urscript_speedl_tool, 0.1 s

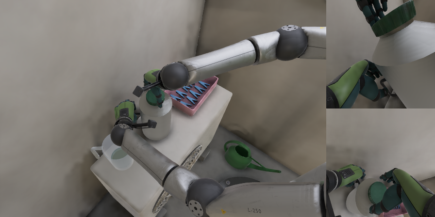R -27 649 482, 0 100 0, -48 0 88, 85, tips 15 -3 124, 21 95 127, 4 97 125, -12 98 121, -28 98 106. L -113 803 492, 10 93 36, 21 33 -92, 37, tips 15 -21 124, 21 -72 126, 4 -74 125, -12 -73 122, -27 -76 109. Camera 908, 1 84 54, 100 -1 0

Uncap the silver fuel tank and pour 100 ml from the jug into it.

speedl(in_tool([0.008, 0.004, 0.022, 0.00, 0.00, 0.00]), a=5) # right
rq_move(55) # right
set_thumb([0.000, 0.060, 0.000]) # right
set_index([0.000, -0.030, 0.010]) # right
set_middle([0.000, -0.020, 0.000]) # right
set_ring([0.000, 0.000, 0.000]) # right
set_little([0.000, 0.000, 0.000]) # right
speedl(in_tool([0.007, -0.003, 0.014, 0.00, 0.00, 0.00]), a=5) # left
rq_move(179) # left
set_thumb([0.001, -0.012, 0.000]) # left
set_index([0.000, 0.016, 0.000]) # left
set_middle([0.000, 0.000, 0.000]) # left
set_ring([0.000, 0.015, 0.000]) # left
set_little([0.000, 0.010, 0.000]) # left
